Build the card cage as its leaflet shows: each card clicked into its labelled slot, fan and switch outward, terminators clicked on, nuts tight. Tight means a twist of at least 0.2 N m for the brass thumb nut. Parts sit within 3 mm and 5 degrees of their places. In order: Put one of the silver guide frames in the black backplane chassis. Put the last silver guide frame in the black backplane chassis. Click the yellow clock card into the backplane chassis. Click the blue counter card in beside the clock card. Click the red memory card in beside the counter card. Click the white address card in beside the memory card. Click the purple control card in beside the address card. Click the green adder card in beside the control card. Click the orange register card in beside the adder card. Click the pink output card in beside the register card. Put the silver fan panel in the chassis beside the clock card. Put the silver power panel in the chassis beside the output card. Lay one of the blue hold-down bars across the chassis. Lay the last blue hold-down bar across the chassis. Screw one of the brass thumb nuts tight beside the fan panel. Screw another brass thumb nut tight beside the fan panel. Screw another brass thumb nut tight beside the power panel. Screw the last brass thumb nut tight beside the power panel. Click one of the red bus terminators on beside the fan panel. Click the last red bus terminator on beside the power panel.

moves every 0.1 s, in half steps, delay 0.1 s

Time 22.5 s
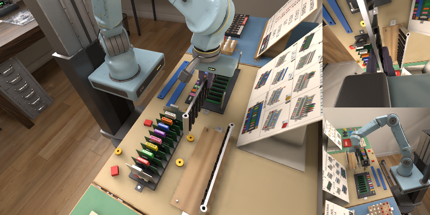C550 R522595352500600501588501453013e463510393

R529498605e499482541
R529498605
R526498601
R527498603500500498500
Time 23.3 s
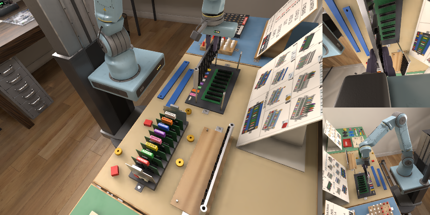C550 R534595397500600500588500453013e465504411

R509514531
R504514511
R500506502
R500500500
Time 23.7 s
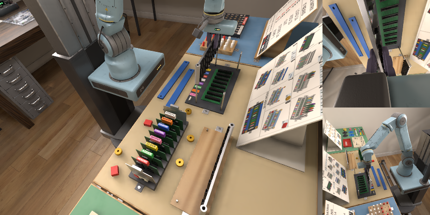C550 R536597403500600501588500453013e467504412

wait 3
R500504500
R500510500500500502500
R500512500
R500512500
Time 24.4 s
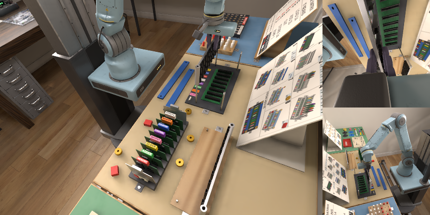C550 R536599403499600501588501453013e468505412

R498510500
R500510500
R500506500
hold
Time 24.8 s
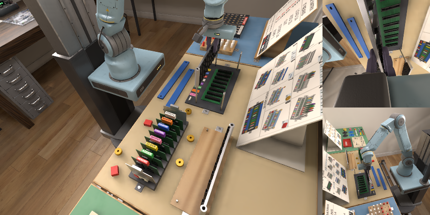C550 R536602402499600501588501453013e470505411

hold
R500504500
R500512500
R500514500
R500512502
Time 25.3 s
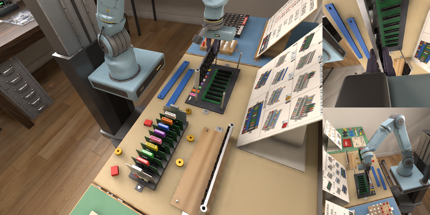C550 R536603402499600500588501453013e470506410

hold
hold
R500498500500500500500
hold
R500502500
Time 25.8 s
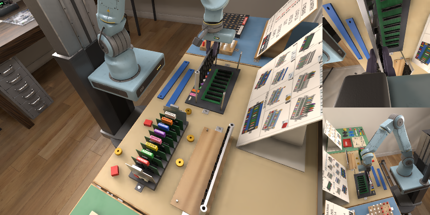C550 R536605403499600500588501453013e471506410

R500514500
R500528500
R500548500
R500562500
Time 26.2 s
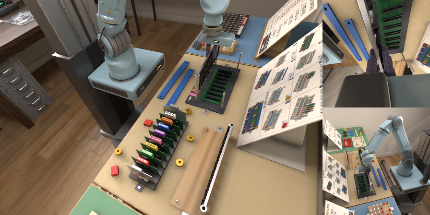C550 R536610402499600500588501453013e473507408

R500564500
R498558501
R500538502
R500522502
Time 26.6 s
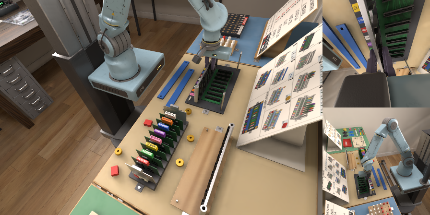C550 R536624402499600500588501453013e482513404

R500508502
hold
hold
R500506502500500502510
R500506502500500502508
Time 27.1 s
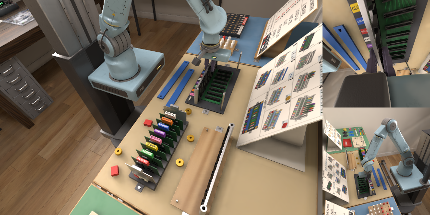C550 R536624402500600500588500453013e482513404

hold
hold
R498496500
R496492501
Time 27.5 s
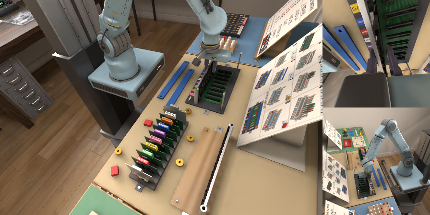C550 R536625403499600500588501453021e483513404

R493480503
R498464501
R501448496
R499440487
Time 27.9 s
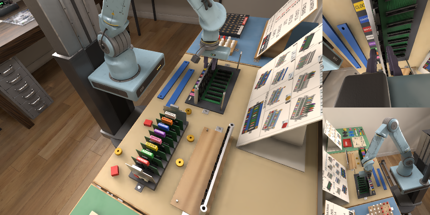C550 R535621403499600500588501453021e480511405

R497450470
R496470446
R494486419502500500500
R490496401
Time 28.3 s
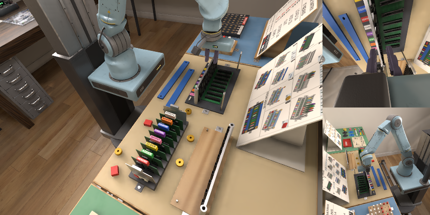C550 R535610397499600500588501453021e473508406

R488500392
R490502393
R490502393
R490500395
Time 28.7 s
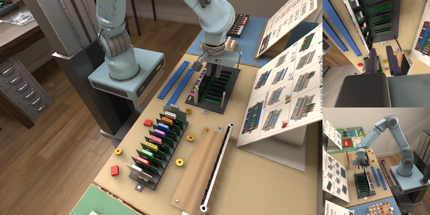C550 R532610371499600501588501453021e471512393

R491500391
R491500391
R490500393
R490500393
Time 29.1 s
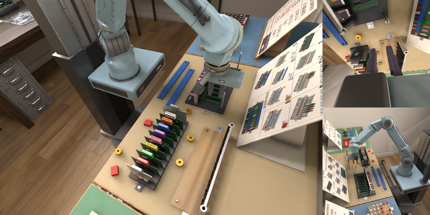C550 R530610350499600501588501453021e470517385

R491502391
R490502393
R489500397
R491500399
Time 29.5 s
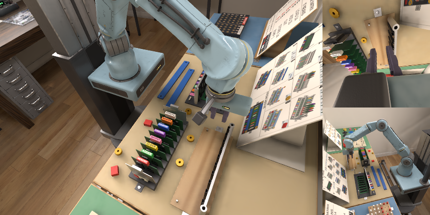C550 R528610326499600501588501453021e471526373

R493508408
R494522429
R497530460
R500532484
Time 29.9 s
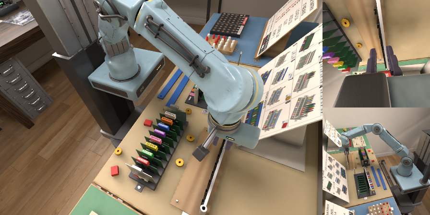C550 R526612307499600501588501453021e473537363

R499524496
R500510500
hold
hold
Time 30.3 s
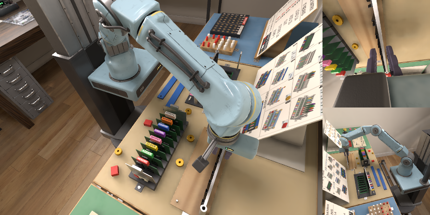C550 R525617305499600501588501453021e473540361

hold
R500500500
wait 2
R500510500
R500518500500500498500
R500526500
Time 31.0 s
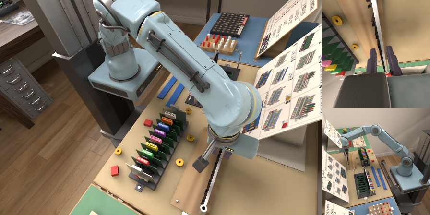C550 R525617305500600501588501453021e473540360

R500532500
R502528499
R504520499
R504510499
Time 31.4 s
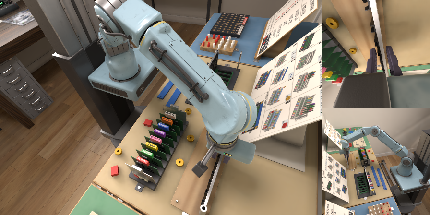C550 R526623304500600501588500453021e474542359

hold
hold
R500500500500500500479
R500500500
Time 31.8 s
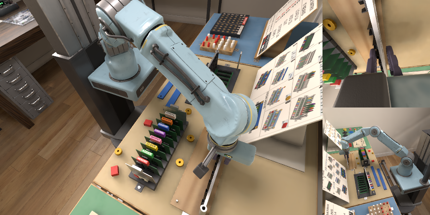C550 R526625304500600501588500453021e474543358

hold
hold
hold
hold
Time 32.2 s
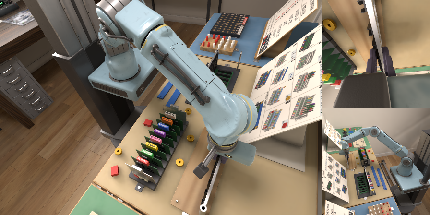C550 R526625304500600501588500453013e474543358

R500498500
R500486500
R500472500
R500446500
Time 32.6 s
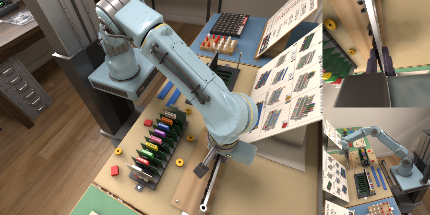C550 R526623304500600501588500453013e474543359

R500424500
R500406500
R500404502
R504420511
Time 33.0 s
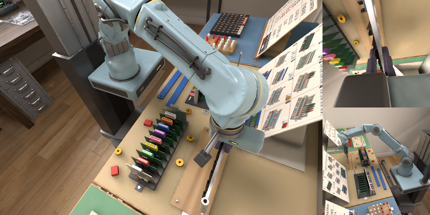C550 R526606305501600501588500453013e473538362

R510440527
R518468554e495468530
R527486578e495462538
R531496594e500458545
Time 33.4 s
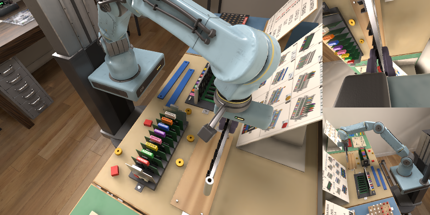C550 R529596313500600501588500453013e473531368

R535498597e504460546
R536498601
R535498603
R533498602
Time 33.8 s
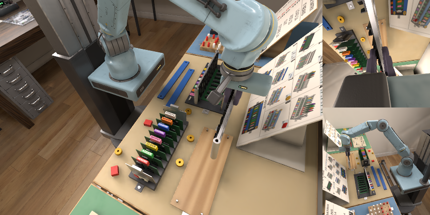C550 R538595337500600501588500453013e474521381

R534498600
R534498598
R534498600
R536498601
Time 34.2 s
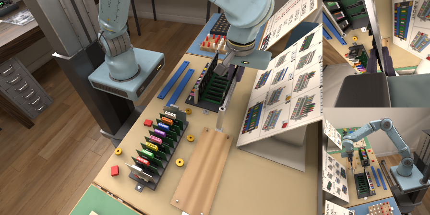C550 R546595360500600501588500453013e476516391

R534498598
R536498601
R532498598
R529500585
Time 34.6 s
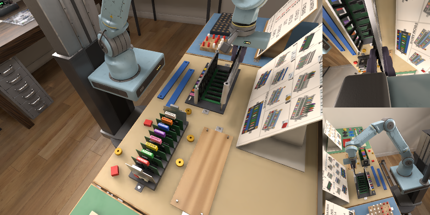C550 R553595379500600501588500453013e479514397

R523502567
R515508541
R506516518
R501512504
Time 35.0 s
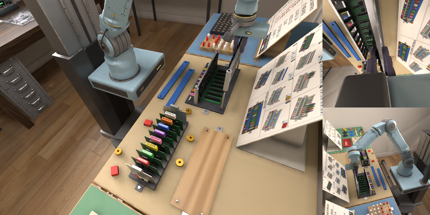C550 R557597391500600501588500453013e483514402

hold
hold
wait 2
R500504502500500502500
R500512502
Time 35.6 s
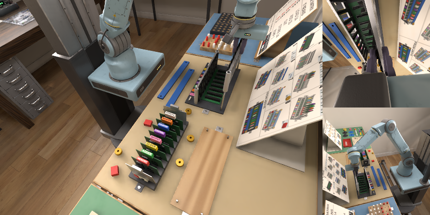C550 R557598391500600501588501453013e484514402

R500516502
R498514500
R500510500
hold
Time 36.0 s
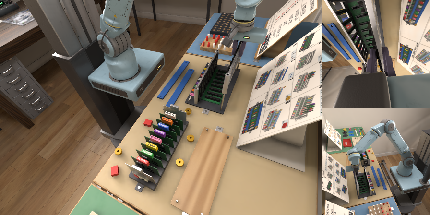C550 R557601392499600501588501453013e485515402

hold
hold
R500504500
R500510500
R500514500
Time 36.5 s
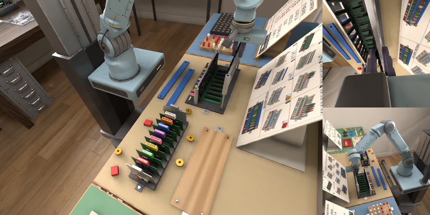C550 R557602392499600501588501453013e485515402

R500512502
hold
hold
hold
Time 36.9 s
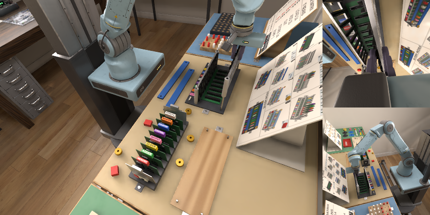C550 R557605392499600500588501453013e486516401

R500514500
R500530500
R500550500
R500562502
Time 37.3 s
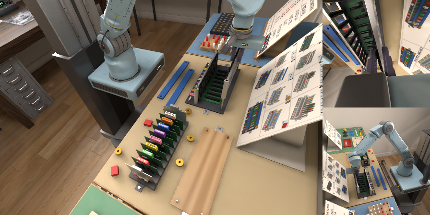C550 R557608391499600500588501453013e487517400

R500564502
R500556502
R498542501
R500524502
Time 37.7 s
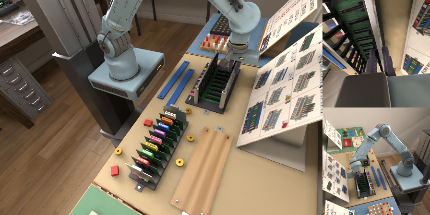C550 R557623391499600501588501453013e493523397

R500510502
hold
hold
R500504502500500500510
R500504502500500500508
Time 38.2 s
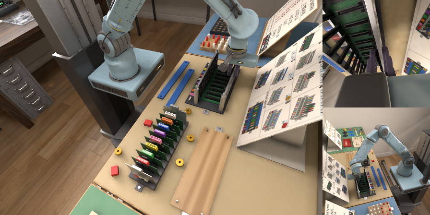C550 R557624391499600501588501453013e494523397

hold
hold
R498496500
R494490501
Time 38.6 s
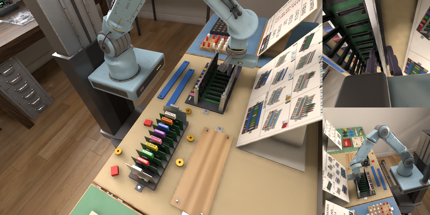C550 R557625392499600501588501453021e494523397

R493478503
R498462501
R499448498500502500500
R495442495500504502500
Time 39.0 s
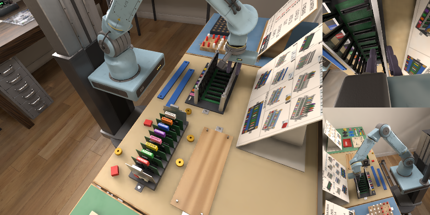C550 R556620392499600501588501453021e491521398

R484450482500510502500
R466470463500520500500
R449486445500530500500
R440496439502536500500
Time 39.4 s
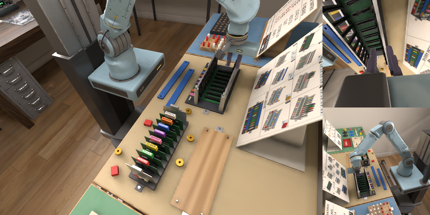C550 R552610388499600500584501445021e485516400

R439500436502538500500
R437500434500538502500
R437500434500538502500
R437500436500538500500e463494483
